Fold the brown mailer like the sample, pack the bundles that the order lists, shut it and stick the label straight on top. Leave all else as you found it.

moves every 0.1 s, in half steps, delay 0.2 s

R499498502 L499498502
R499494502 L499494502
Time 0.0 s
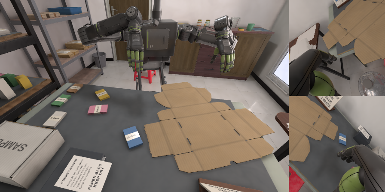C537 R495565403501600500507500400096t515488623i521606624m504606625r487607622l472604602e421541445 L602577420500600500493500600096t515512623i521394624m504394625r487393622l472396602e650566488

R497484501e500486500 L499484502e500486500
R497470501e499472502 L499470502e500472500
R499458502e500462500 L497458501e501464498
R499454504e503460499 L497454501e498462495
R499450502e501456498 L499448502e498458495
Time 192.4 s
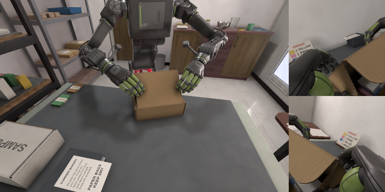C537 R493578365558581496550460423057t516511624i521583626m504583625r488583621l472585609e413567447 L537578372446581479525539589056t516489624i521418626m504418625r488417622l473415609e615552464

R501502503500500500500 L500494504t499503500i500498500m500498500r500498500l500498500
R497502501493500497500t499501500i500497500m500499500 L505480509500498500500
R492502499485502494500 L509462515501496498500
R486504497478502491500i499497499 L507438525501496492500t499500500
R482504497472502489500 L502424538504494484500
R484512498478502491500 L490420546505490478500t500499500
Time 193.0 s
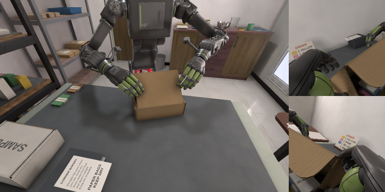C537 R492578364562578487547451427056t515511624i521583625m504582625r488583621l472585609e413569451 L538571374448583479524538589060t515491624i521416626m504416625r488415622l473413609e618550465

R490518498489502496500 L475428550506488474500
R496518499i500496500 L455450542507488471500
R498516499 L438474531508488469500
Ri499494501 L425490521508488469500e430472422
Rt499499500i499493501 L421500514507488471500
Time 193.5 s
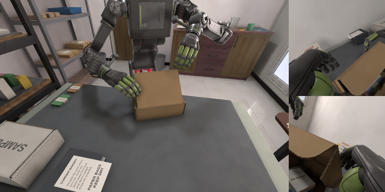C537 R490580364565573478544440433056t516512624i522585625m504583625r488583621l472585609e414572455 L531556385472594479522528594060t515491624i521416626m504416625r488415622l473413609e613543455

L430512498507490473500
Rt498498500i498492500 L444524484507492477500
Rt498497500 L464524481504494484500
Ri498492500 L480518485501496492500
Ri499492500 L492508493
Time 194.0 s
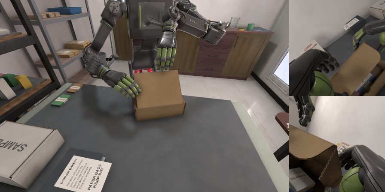C537 R489581363565572478544440433055t516513624i521584626m504583625r488583621l472585609e414572455 L516560384495598483519518597060t515491624i521416626m504416625r488415622l473413609e593539440

Rt497497500i499491499
Rt497496500
L502498501
Rt497496500
R500512500t496496501 L503504499493500501500
R497512501 L503512497484500502500
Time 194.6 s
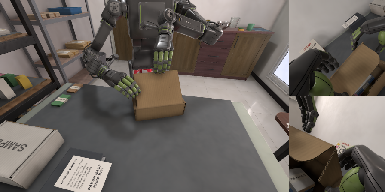C537 R490581363565573479544441433055t516512624i521582625m504582625r488583621l472585609e414572455 L515561383497598482518518597060t515491624i521416626m504416625r488415622l473413609e591539440

Rt496495500 L504522495474500505500
L503526493470500505500
R500512500t495494500 L504530491477500504500
Rt495494500 L503530486487502501500
Rt495493500 L503530477504500500500e498500499
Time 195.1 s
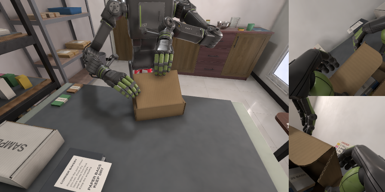C537 R489581363565573479544441432053t516513625i521582625m504582625r488583621l472585609e414572455 L515566381493593464517536592060t515491624i521416626m504416625r488415622l473413609e595546445

Rt494492499 L502528475519500497500
Ri500496500 L501530481519500497500
Rt494491499i500497500 L501534492512500498500
Ri500499500 L499536502506500500500
Rt494490500i501504501 L500536506504500500500
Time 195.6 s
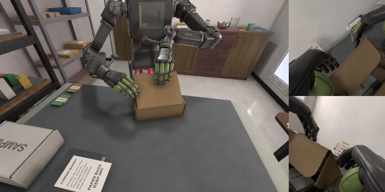C537 R489581363565573479544441432050t516514624i520577625m504582625r488583621l472585609e414572455 L515574376495596472518529594060t515491624i521416626m504416625r488415622l473413609e593546444

Rt494489500i501506500 L501532507505500498500
L500526504507500499500t500496500
Rt495488500 L501516503
Rt495488499i500501500 Lt499495500
Rt495488499 Lt499494500i501500500
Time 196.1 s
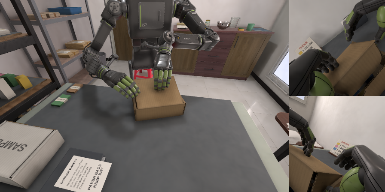C537 R489581363565573479544441432053t515514624i521582625m504582625r488583621l472585609e414572455 L515581378495597475519525595063t516494624i521416625m504416625r488415622l473413609e592549445

Rt495487499
R500508500t498497500i500495500m500495500r500495500l500495500 L502506501505500498500t499501501i501493500m500493501r500493500l500497500
R484494498t500501500 L504504506512500496500t499509501i501487500m499485500r500487500l500491498
R464478492499502502500t500502500 L506502511519500497500t498510500i501486500m499484500
R454458481495512502500t501504500m500499500 L506498511526500495500t498509499i501487499m500492499l500493497
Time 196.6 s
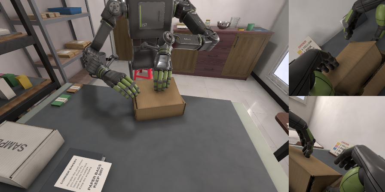C537 R487581363565573479544442432051t514513624i521579625m504578625r488579621l472581609e413572455 L515581379496598478519522596073t516497625i521409625m504408626r488408622l472409608e592548444

R456454476491522505500t501514498i500493499m500497499 L506496513526500495500t500504499i500492499m501500500
R468466472491530507500t501504500i500498500m500499500 L502510512517500496500t501501500m500503500
R481478471490534509500t500498500i500501500m500501500 L499526508e496502499
R490484470488534508500t500494501 L499532508t500499500i499501500m500505501
R493484469488534508500 L501526507500500500500i499505501m501505501
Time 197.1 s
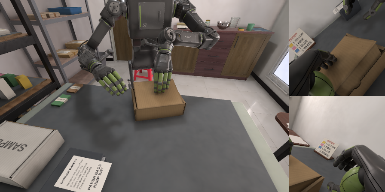C537 R477573355554575462533439428040t515520624i521575625m504576625r488578621l472580609e409569456 L516583381499600493519507598092t515505625i522396624m503399625r488402622l473404607e591546442

R493486469487534510500 L501518507i500506501m501506501
R494486467487536510500 L501518507
R492488467490536509500 L502518505i500502500m501507501
R492488467490536509500
R492488467489536511500 Lm501507502
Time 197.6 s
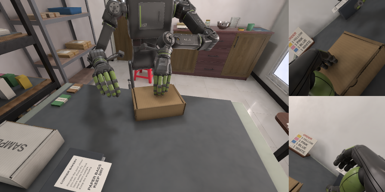C537 R474570346533573440514433427045t515517624i521577625m504577625r488578621l472580609e427580456 L515586381498600490519510598088t515504624i521402625m504400624r488402622l473404607e591547443

R492490467489536511500 Li500501500m501507502
R492490467489536511500e588510490 Lm501507502
R493490465487536510500e579502486 Lm501508502
R493488465487536510500e580496485
R494488467490534509500e578490484 Lm501509502
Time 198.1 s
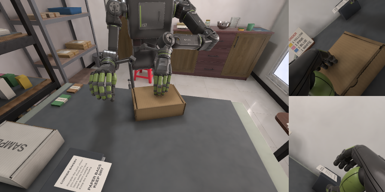C537 R470567336505568427497427432045t515517624i521577625m504578625r488578621l472580609e451584453 L516586381498599490519510598087t515504624i521403625m504401624r488402622l473404606e591547443

R495490474493526508500e562488484
R496494483495518507500e541490489 Lm501509502
R497496490496510505500e522494494 Lm500510502
hold
hold
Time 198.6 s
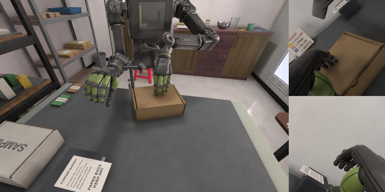C537 R469565329485563424488422438045t515517624i521577625m504578625r488578621l472580609e465582450 L516586381498599490519511598087t515504624i521403625m504401625r488402622l473404606e591547443

hold
Lm501511502
hold
L501506509t500488500i500513500m500515500r500511500l500511503
R499498502 L501486509m500513500l500512503
L513468501506506500500t500489500i500512500m500512500r500511500l499513501
L532454489502518501500t500489500i500512500m500512500r500511500l499506499
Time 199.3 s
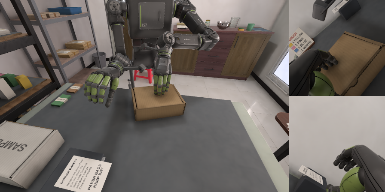C537 R468565329485563424488422438045t515517624i521577625m504578625r488578621l472580609e465582450 L516585382499600492519509598068t515495625i521413625m504410625r488411622l474415610e591547443

L549458481500528500500t500489500i500512500m500512500r500512500l499504498
L556472477500532500500t500490500i500512500m500512500r500512500l500508499
L558482478500532500500t500490500m500512500r500512500l500510500
L556484477500532500500t500490500i500505500m500505500r500506500l500505500
L556484477500532500500t500497500i500504500m500505500r500504500l500503500
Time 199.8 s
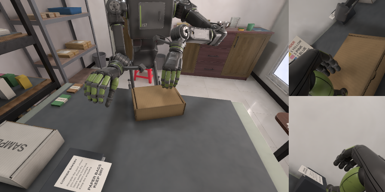C537 R468565329485563424488422438045t515517624i521577625m504578625r488578621l472580609e465582450 L528577376497600493541507591036t515480625i521430625m504428626r488429622l473428609e602540446

L556484477500532500500t500496500m500503500r500502500
L549486481500528500500t501493498i500504499m500504499l500502500
L536488486498522499500t500499500i500501500m500501500
L522492494498514499500t499500500i500499500e508488501
L510496497500506500500
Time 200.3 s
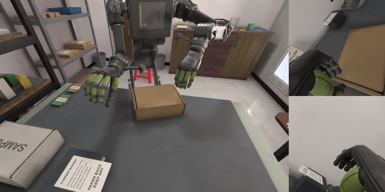C537 R468565329485563424488422438045t515517624i521577625m504578625r488578621l472580609e465582450 L541574371496600494564507577021t516471624i521435625m504434625r488433622l473431609e609536448

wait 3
Lt501500500
hold
L497500503
hold
hold
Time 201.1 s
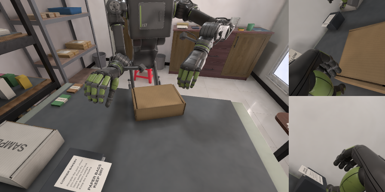C537 R468565329485563424488422438045t515517624i521577625m504578625r488578621l472580609e465582450 L542573370495600495566507575024t515472624i521433625m504433625r488433622l473431609e609535448

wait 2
R497498503 B500500501
R492498503500502500500 B500500503
R488498504 B500500504
R487496506500502500500 B500500505
R483498506500504500500 B500500506
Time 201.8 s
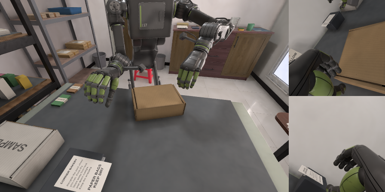C537 R468565329485563424487422438045t515517624i521577625m504578625r488578621l472580609e465583450 L543574370496600495565507576024t515472624i521433625m504433625r488433622l473431609e609535449

R480498507 B500500508
R478498506500504500500 B500500509
R475496507500504500500 B500500511
R473496508500504500500 B500500512
R468496509500504500500 B500500513
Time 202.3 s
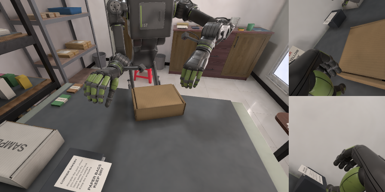C537 R468565329484563424487422438045t515517624i521577625m504578625r488578621l472580609e465583450 L546574371496600495563507577024t515472624i521433625m504433625r488433622l473431609e611535452

R464498509498506499500 B500500514
R463498511498506499500 B500500515
R461498512500506500500 B500500515
R459496511500508500500 B500500516
R456498513500508500500 B500500518
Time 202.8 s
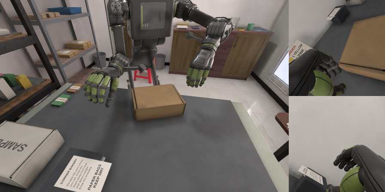C537 R468565329485563424487422439045t515517624i521577625m504578625r488578621l472580609e464585449 L553574373496600494559507580024t515472624i521433625m504433625r488433622l473431609e614535457

R454498512500508500500 B500500519
R450498512500508500500 B500500520
R451496515500508500500 B500500521
R448498516500508500500 B500500522
R446498515500508500500 B500500522
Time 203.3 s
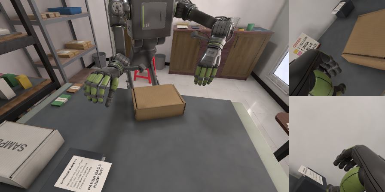C537 R468565329485563424487422438045t515517624i521577625m504578625r488578621l472580609e464586449 L563574377496600494553507584024t515472624i521433625m504433625r488433622l473431609e617535465

R445498514500510500500e474504507 B500500522
R445498514500510500500e473504508 B500500523
R442496515500510500500 B500500524
R442496515500510500500 B500500524
R442498515499510502500 B500500524
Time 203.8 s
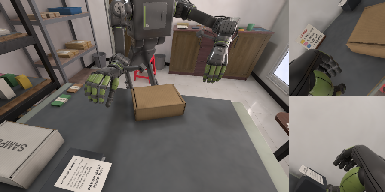C537 R468565329485563424487422438045t515517624i521577625m504578625r488578621l472580609e462587447 L574574382497600494546507589024t515472624i521433625m504433625r488433622l473431609e621535475

R439498517499510502500 B500500525
R439498517500510500500 B500500525
R438496516500510500500 B500500526
R439496517500510500500 B500500525
R439498517500510500500 B500500525
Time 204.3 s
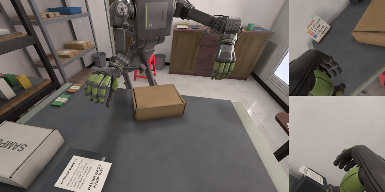C537 R468565329485563424488422438045t515517624i521577625m504578625r488578621l472580609e461588447 L585574389497600494538507592024t515472624i521433625m504433625r488433622l473431609e623535486

R439498517500510500500 B500500525
R439496517500510500500 B500500526
R441496517500510500500 B500500525
R442498515500510500500 B500500524
R442498515500510500500 B500500524
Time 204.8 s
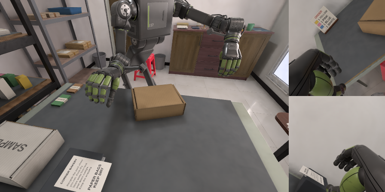C537 R469565329485563424488422438045t515517624i521577625m504578625r488578621l472580609e461589446 L596574397498600493529507596024t515472624i521433625m504433625r488433622l473431609e625535497

R442498515500510500500e475500514 B500500524
R445498514500510500500e475500514 B500500523
R445496514500510500500e478500513 B500500523
R446496515500510500500e481500514 B500500523
R446498515500508500500 B500500522
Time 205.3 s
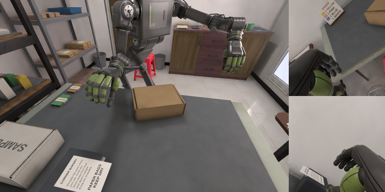C537 R469565329485563424488422438045t515517624i521577625m504578625r488578621l472580609e460589445 L605574405499600493520507598024t515472624i521433625m504433625r488433622l473431609e626535507

R449498514500508500500 B500500521
R452498513498508499500 B500500520
R454496512498508499500 B500500519
R456496513499508502500 B500500518
R459496511499508502500 B500500517
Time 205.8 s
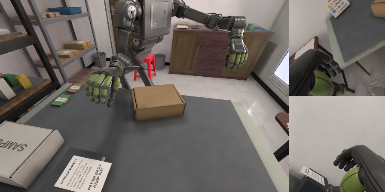C537 R469565329486563424487422438045t515517624i521577625m504578625r488578621l472580609e460589446 L613574413499600493512507599024t515472624i521433625m504433625r488433622l473431609e625535516

R461498510500506500500 B500500516
R463498511500506500500 B500500515
R466498510500506500500 B500500515
R468498509500506500500 B500500514
R471496508500504500500 B500500512
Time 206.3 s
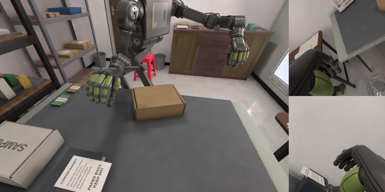C537 R469565329485563424488422438045t515517624i521577625m504578625r488578621l472580609e460589446 L619574420500600493506507600024t515472624i521433625m504433625r488433622l473431609e625535523

R473496508500504500500 B500500510
R477498508500504500500 B500500509
R480498507500504500500 B500500509
R483496506 B500500508
R487496506500502500500 B500500506
